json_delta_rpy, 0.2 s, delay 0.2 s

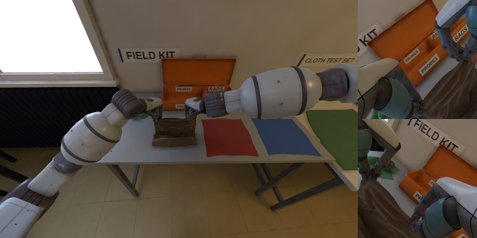R 689 -59 963, 15 6 -99, 93 34 17, 0, tips 24 55 151, 30 71 154, 6 66 152. L 691 111 961, 16 -5 -99, -93 33 -16, 0, tips 19 -49 154, 27 -63 155, 5 -61 155. Base. Head 0 45. Camera 196 0 1448, 71 0 -71, 0 -100 0

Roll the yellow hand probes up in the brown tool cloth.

{"right": {"position": {"x": -14.3, "y": -0.5, "z": -0.2}, "rotation": {"roll": 0.8, "pitch": -2.1, "yaw": 0.7}}, "left": {"position": {"x": -16.1, "y": 0.0, "z": 0.8}, "rotation": {"roll": -0.7, "pitch": -2.1, "yaw": -0.8}}}
